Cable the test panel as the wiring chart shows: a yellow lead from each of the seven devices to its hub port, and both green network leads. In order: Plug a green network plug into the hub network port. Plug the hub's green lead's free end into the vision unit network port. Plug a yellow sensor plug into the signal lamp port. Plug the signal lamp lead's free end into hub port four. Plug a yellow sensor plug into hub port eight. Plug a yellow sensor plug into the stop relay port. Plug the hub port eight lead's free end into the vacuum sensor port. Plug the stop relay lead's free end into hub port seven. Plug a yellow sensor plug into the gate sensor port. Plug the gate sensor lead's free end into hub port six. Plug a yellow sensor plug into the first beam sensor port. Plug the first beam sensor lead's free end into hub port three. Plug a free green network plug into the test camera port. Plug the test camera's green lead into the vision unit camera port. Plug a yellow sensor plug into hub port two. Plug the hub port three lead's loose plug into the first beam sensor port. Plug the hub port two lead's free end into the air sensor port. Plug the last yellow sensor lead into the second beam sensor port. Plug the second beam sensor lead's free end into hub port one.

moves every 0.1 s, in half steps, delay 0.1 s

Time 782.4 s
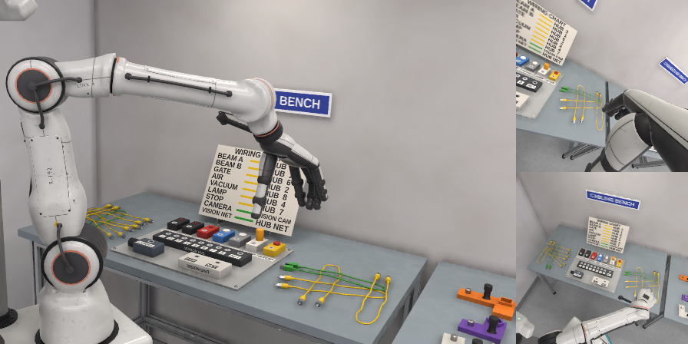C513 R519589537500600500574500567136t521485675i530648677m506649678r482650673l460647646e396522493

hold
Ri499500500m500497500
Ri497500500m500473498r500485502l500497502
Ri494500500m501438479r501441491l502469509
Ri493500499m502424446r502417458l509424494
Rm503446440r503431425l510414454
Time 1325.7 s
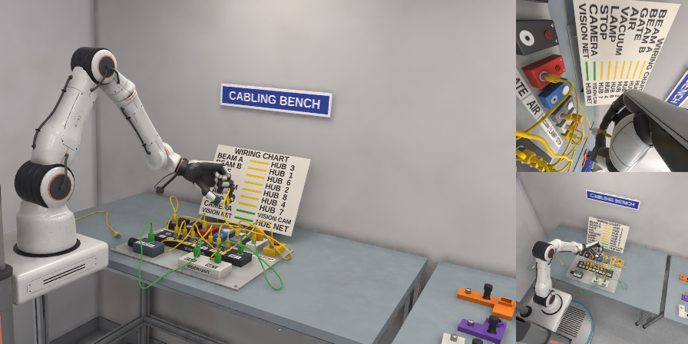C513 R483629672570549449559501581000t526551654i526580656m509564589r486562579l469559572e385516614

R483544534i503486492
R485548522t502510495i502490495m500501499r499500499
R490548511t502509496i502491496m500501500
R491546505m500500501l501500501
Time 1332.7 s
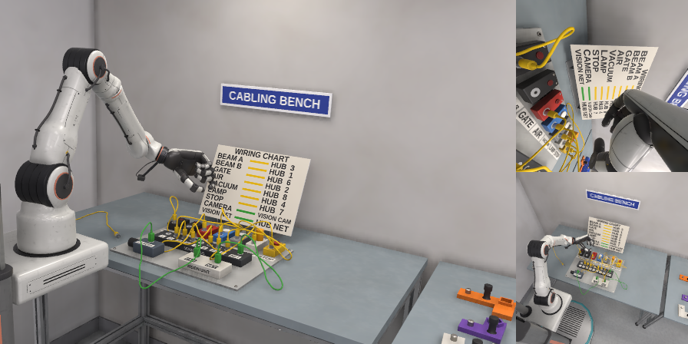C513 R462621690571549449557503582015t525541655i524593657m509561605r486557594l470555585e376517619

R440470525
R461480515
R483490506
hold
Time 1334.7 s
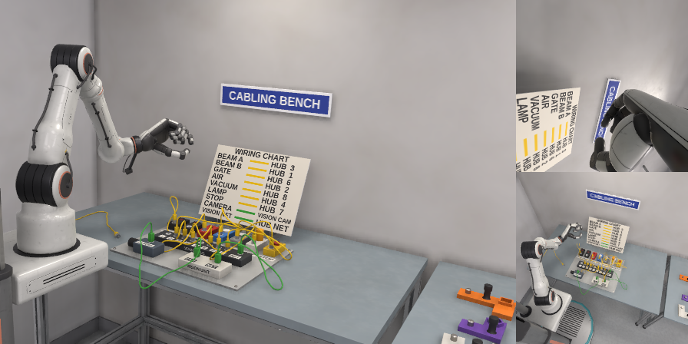C513 R444589717598519499512442581013t524542654i525591657m509562605r486557594l470556585e368516619

R470496528523468481500
R466502525521466483500
R462506525519464483500
R460508524518464485500
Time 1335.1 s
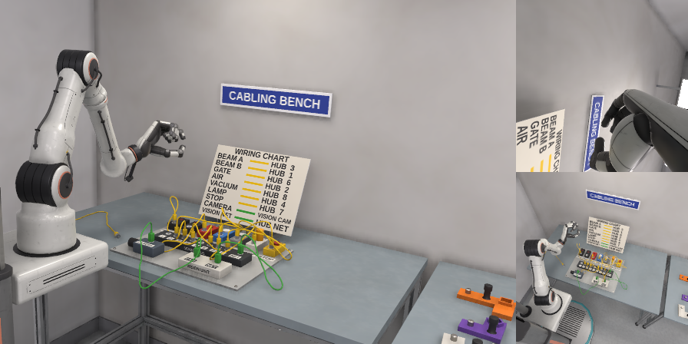C513 R437587726597503525485430570013t524542654i525591656m509562605r486557594l470556585e371520624

R456512524518460485500
R450512523516456484500
R444514520514454486500
R439514519512450486500
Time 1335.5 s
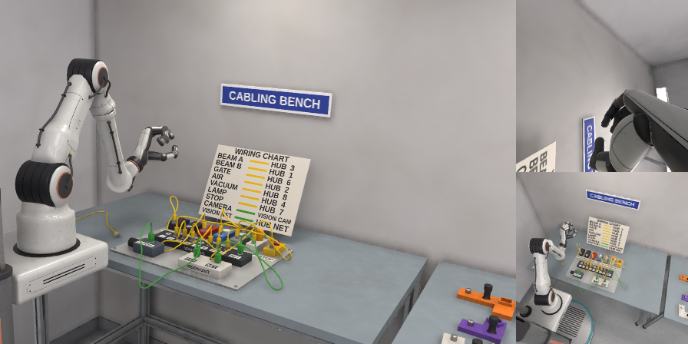C513 R426588733585488551458425552013t524542654i525591656m509562605r486557594l470556585e376526632

R435514515510446485500
R435514513508446487500
R436512509506446489500
R436510507504448488500
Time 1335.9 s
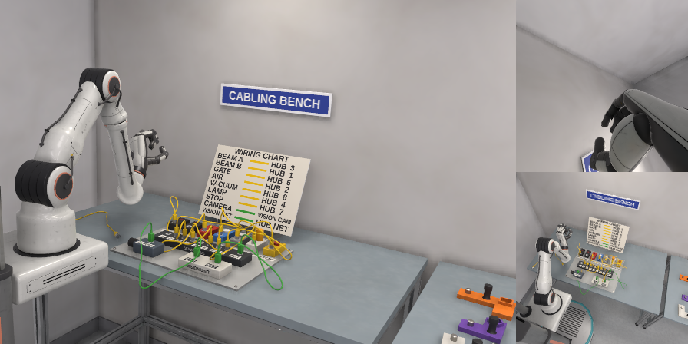C513 R410591738558477578436427526013t524542654i525591656m509562605r486557594l470556585e383532637

R441510501499450490500
R448508498495454491500
R450508495493456491500
R453508493493458491500
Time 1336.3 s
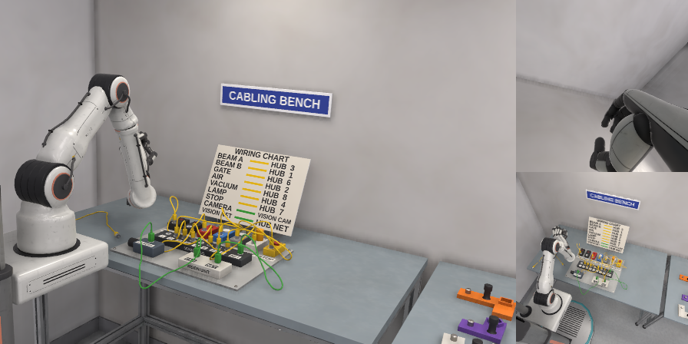C513 R395593740525474593427432500013t524542654i525591656m509562605r486557594l470556585e389536638

R453508491491460491500
R455506489489460490500
R456504485488460488500
R458504484486460488500
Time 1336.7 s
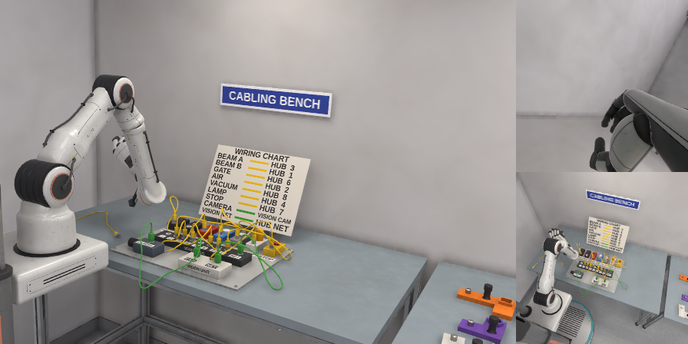C513 R383596739495479598425437482013t524542654i525591656m509562605r486557594l470556585e392536637

R458504482482460487500
R459506480480460487500
R459506476478458487500
R461504474474458484500
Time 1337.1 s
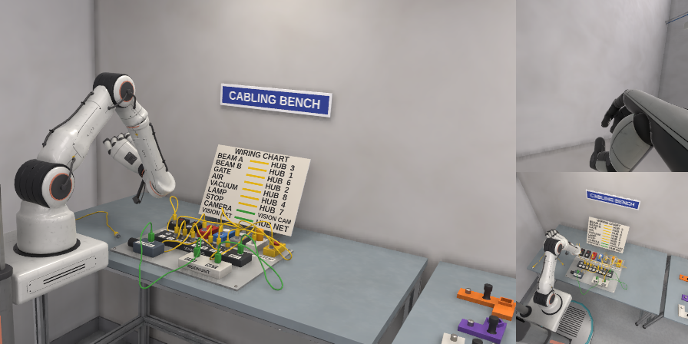C513 R372598736465493593426441468013t524542654i525591656m509562605r486557594l470556585e393534635

R464504470471458480500
R466506467469458479500
R471508463467460477500
R475508462465462475500
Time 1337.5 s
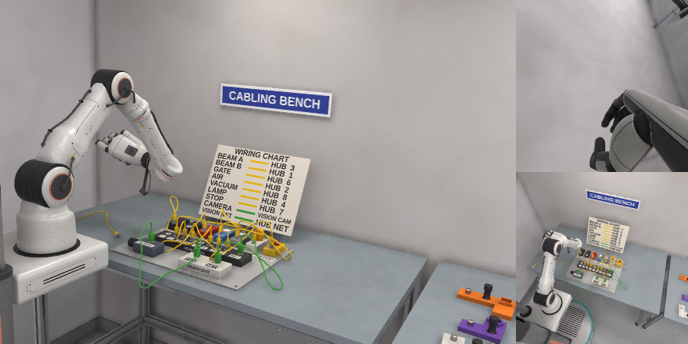C513 R362601729439517577430442457013t524542654i525591656m509562605r486557594l470556585e392532632

R480506461464462472500
R483508461464464470500
R490512460462468468500
R496516459463470466500
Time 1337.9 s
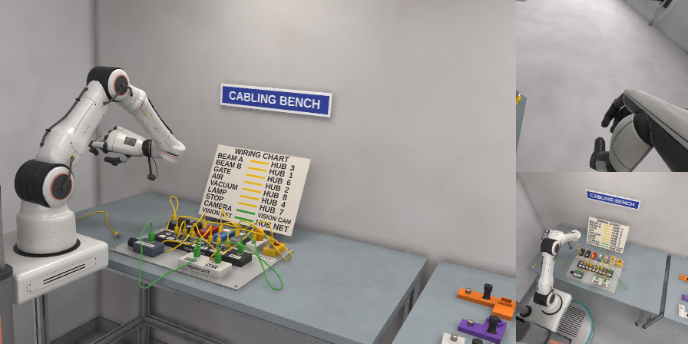C513 R357606720428548549431444453013t524542654i525591656m509562605r486557594l470556585e389530632

R502520462463472464500
R508528463463474462500
R511536463463478462500
R515544464465480461500
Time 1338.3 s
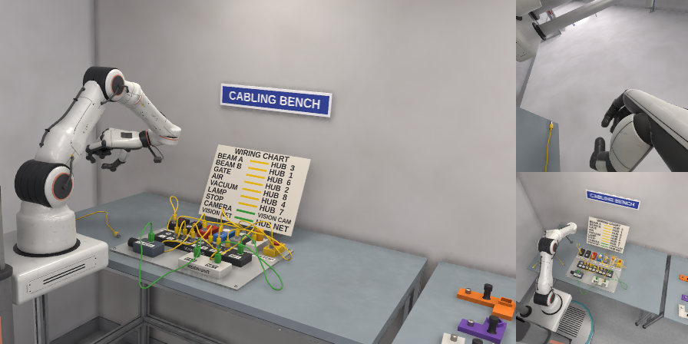C513 R358612710437576516427450454013t524542654i525591656m509562605r486557594l470556585e386530634

R519552464466482457500
R523558467466484455500
R527564470469486453500
R531570470471486451500
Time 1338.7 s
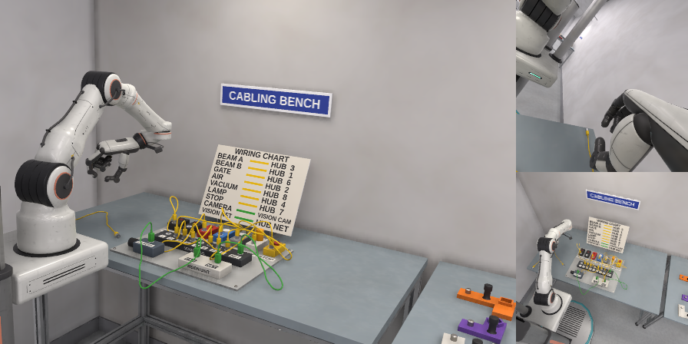C513 R363625701464592486419461456013t524542654i525591656m509562605r486557594l470556585e382535640

R532574472473488450500
R534576477477490448500
R531576478480490455500
R527574480485492461500
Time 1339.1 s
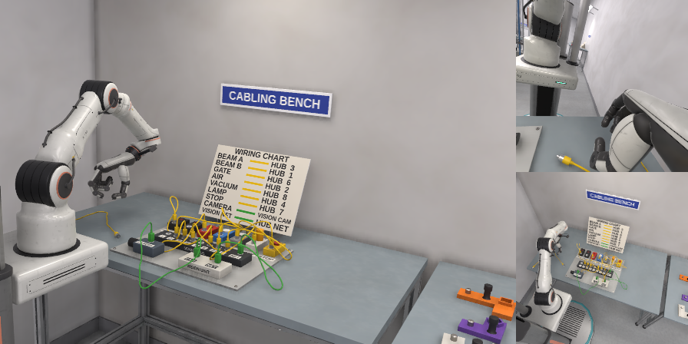C513 R372641695501593464413483455013t524542654i525591656m509562605r486557594l470556585e378542647

R523568483490494470500
R516562486495496479500
R512550488499498490500
R508538489503498496500
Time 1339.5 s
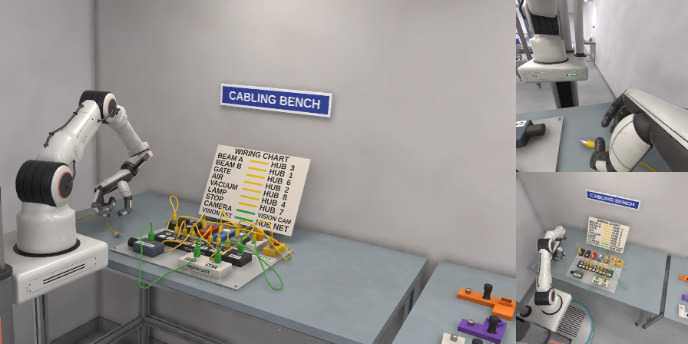C513 R379657691523586454412498452013t524542654i525591656m509562605r486557594l470556585e375551653

R503524492
R501514496
hold
R501500496
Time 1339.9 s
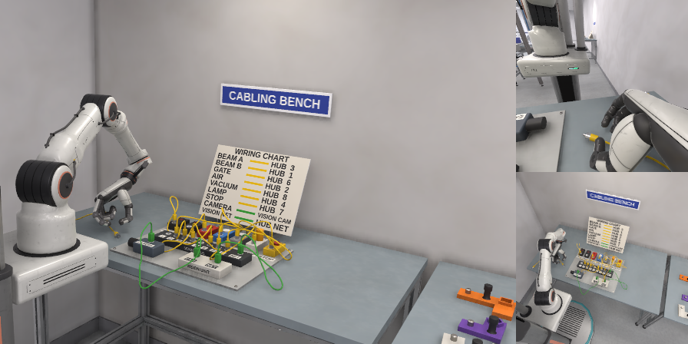C513 R380663690525586455413500451013t524542654i525591656m509562605r486557594l470556585e376553654

hold
hold
R503504492
R508514485
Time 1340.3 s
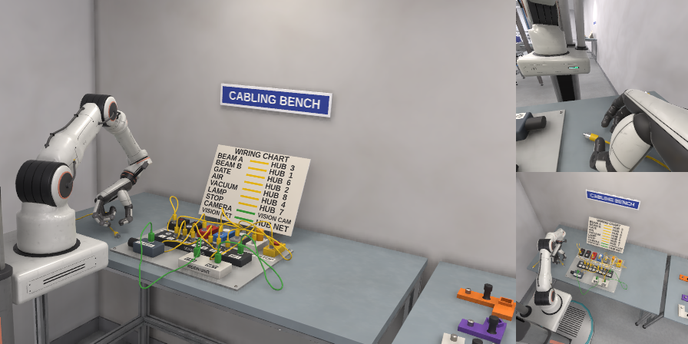C513 R380663689525586455413500451013t524542654i525591656m509562605r486557594l470556585e376553654

R511522479500498500500
R511526477
R509524483
R505520491
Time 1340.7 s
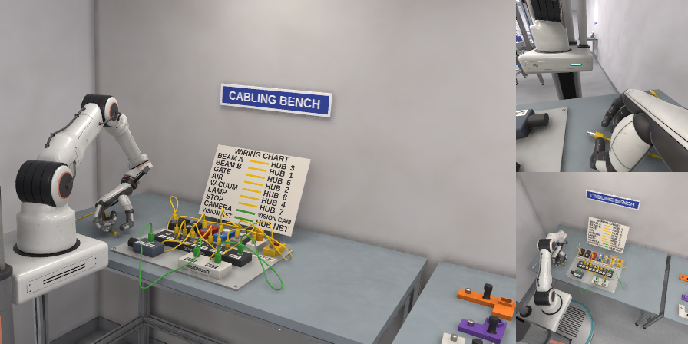C513 R382668686526586455413500451013t524542654i525591656m509562605r486557594l470556585e377553654

R501516496
R500510498
R500504498
Rt499500501
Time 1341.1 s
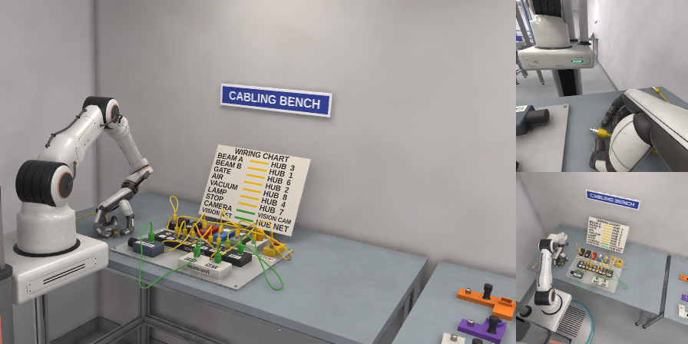C513 R382672685526586455413500450012t525543654i525591656m509562605r486557594l470556585e377555655

R500502498i499500501
hold
Rt499502501i500498501
Rt499504501i500496501
Rt499504500
Rt499504500i500495500
Ri501495500
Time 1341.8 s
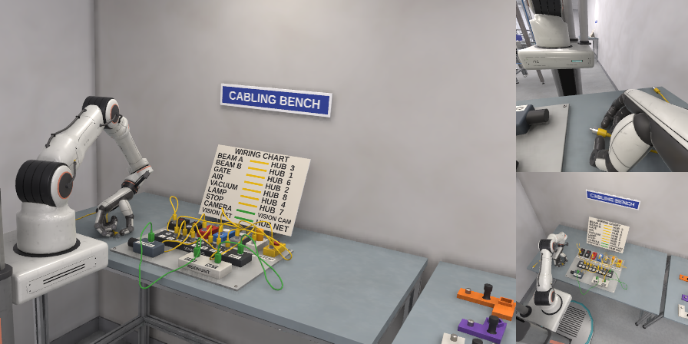C513 R382672685526586456413500450007t526546655i525588656m509562605r486557594l470556585e377554655

Rt499502500
Rt499502500i501496500
Rt498503500i500496500
Rt499499500i499500500
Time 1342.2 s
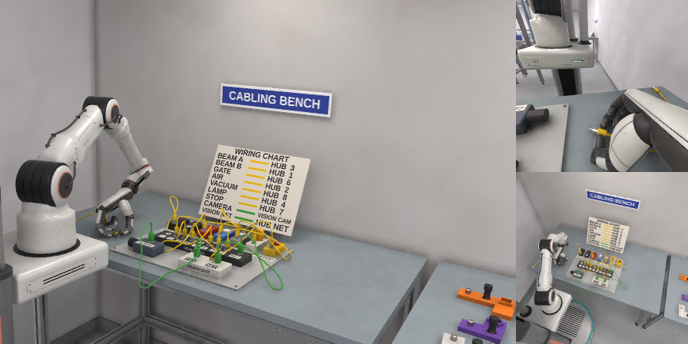C513 R382672685526586456413500450003t526548654i526583656m509562605r486557594l470556585e377555655

Rt499501499i500499499m500500499r500500499l500500498
Rt499503498i500497498m500500495r500500496l500500496
Rt500505498i501496498l501500496
Ri501495498m500500495r500500496l501501496
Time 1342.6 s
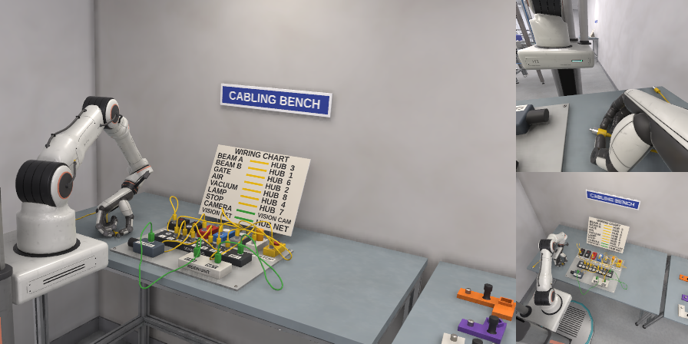C513 R382672685526586456413500450002t526549653i526582656m509562603r486557592l470556583e377555655

Rm500500496r500500496l501501496
Rm500500496r500500496
Rm500500496r500501496l500501497
Rm500500496r499501496l500501497
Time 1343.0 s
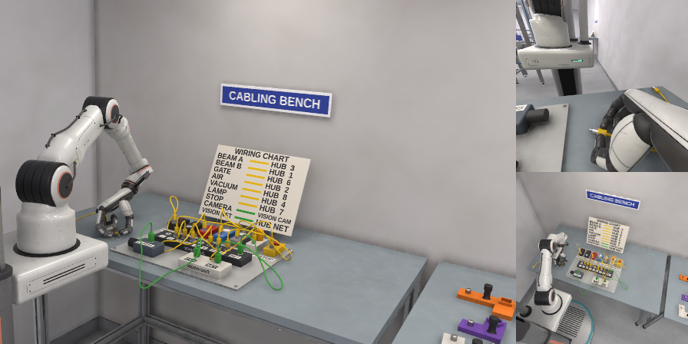C513 R382672685526586456413500450001t526549653i526581655m509562597r486557587l470557578e377555655

Rt500507498i501493497m500500496r499501496l500501497
R500498498t501514495i502487494m500501497r499501498l500501498
R500492498t502522490i504480489r500502498
R501480496t502520491i504482490m500502498r500502498l500501499
